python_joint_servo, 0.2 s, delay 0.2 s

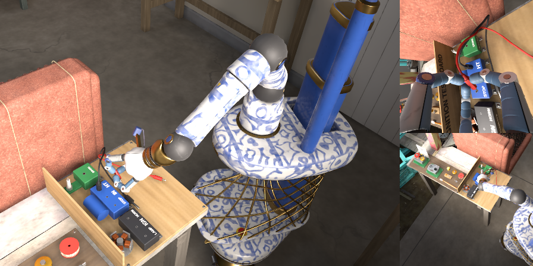R joints -54 35 -26 100 -46 37 -85, 601 179 843, 60 -37 -71, -66 28 -70, 11, tips 0 -13 131, 14 7 131, -11 5 131. Torso joints 390. Camera 704 959 1787, -29 -66 -70, -95 30 11
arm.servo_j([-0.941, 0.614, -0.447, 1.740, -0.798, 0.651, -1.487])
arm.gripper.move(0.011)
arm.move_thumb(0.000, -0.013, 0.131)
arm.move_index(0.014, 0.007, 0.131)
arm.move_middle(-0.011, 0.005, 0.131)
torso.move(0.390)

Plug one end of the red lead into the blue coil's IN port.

arm.servo_j([-1.108, 0.859, -0.637, 1.680, -0.996, 0.643, -1.246])
arm.gripper.move(0.000)
arm.move_thumb(0.000, -0.012, 0.130)
arm.move_index(0.007, 0.002, 0.127)
arm.move_middle(-0.006, 0.007, 0.129)
